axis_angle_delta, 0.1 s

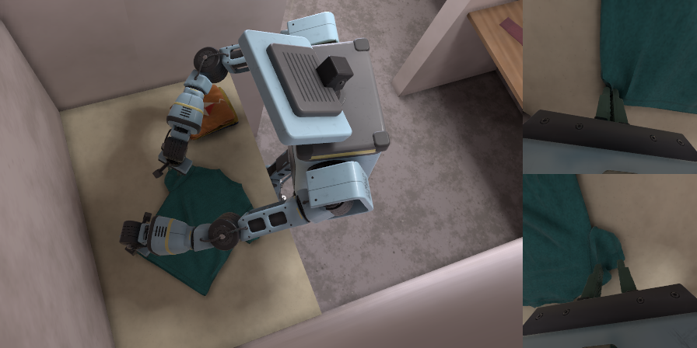R 467 -13 66, 8 -4 -100, 83 -55 9, 27. L 596 259 19, 0 0 -100, -77 64 0, 3. Base. Camera 381 623 1670, -13 -35 -93, -99 10 11

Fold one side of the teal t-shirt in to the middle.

right position: 0.6 -0.1 0.9; rotation: 0.57 0.73 0.37 2.7; gripper: 3.0
left position: 0.0 0.0 0.0; gripper: 0.1
base: 0.0 0.0 0.0
